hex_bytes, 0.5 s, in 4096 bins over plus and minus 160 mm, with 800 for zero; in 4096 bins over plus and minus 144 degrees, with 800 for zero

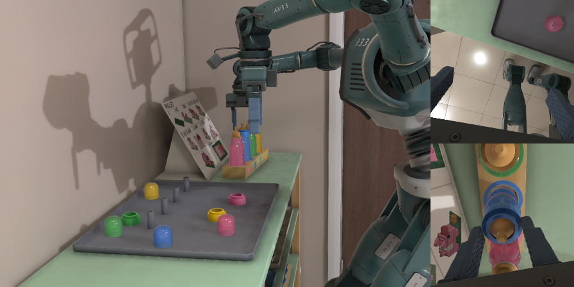R 88 308 1936, -1 100 0, 99 1 -14, 45. L 80 175 1140, 0 100 0, 12 0 99, 110. Base. Camera 468, -1 19 98, 100 3 0

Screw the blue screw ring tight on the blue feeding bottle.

8038018307FF8024DF978800800800800800800000800800800
